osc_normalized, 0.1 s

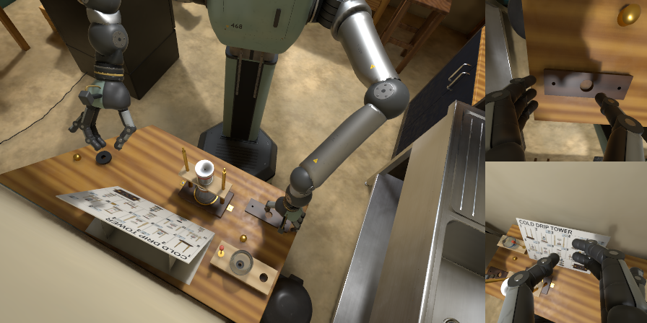R 592 -298 441, 67 0 -74, 1 -100 1, 19, tips 0 -20 144, 23 18 146, 0 18 146, -23 102 129. L 587 205 62, 0 0 -100, -34 -94 0, 95, tips 0 57 145, 23 -55 147, 0 -55 147, -23 -54 147. Base. Camera 900 13 1039, -46 2 -89, -13 99 9

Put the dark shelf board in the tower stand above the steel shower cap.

[0.000, 0.000, 0.000, 0.000, 0.000, 0.000, 0.69, 0.000, 0.000, 0.000, 0.000, 0.000, 0.000, 0.000, 0.000, 0.000, 0.000, 0.000, 0.000, 0.006, 0.014, -0.012, 0.000, 0.000, 0.000, -0.49, 0.000, -0.022, 0.007, 0.000, 0.018, 0.006, 0.000, 0.017, 0.006, 0.000, 0.020, 0.000, 0.000, 0.000, 0.000]
